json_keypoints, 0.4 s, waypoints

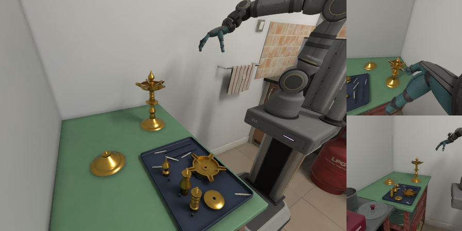R 316 -257 397, 37 32 -87, 68 -74 2, 81, tips 13 -10 103, 18 89 104, 3 90 105. Base. Camera 852 319 467, -45 -75 -48, -87 50 4
{"arm": {"points": [271.6, -296.1, 501.2, 282.1, -220.5, 395.8, 350.2, -294.5, 397.5], "thumb": [12.6, -10.4, 103.3], "index": [17.8, 89.0, 104.3], "middle": [3.4, 89.7, 105.3]}, "base": [0.0, 0.0, 0.000]}

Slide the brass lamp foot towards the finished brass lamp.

{"arm": {"points": [278.3, -291.2, 497.4, 284.8, -210.9, 395.3, 358.4, -279.5, 395.6], "thumb": [12.6, -10.3, 103.3], "middle": [3.4, 89.6, 105.3]}}
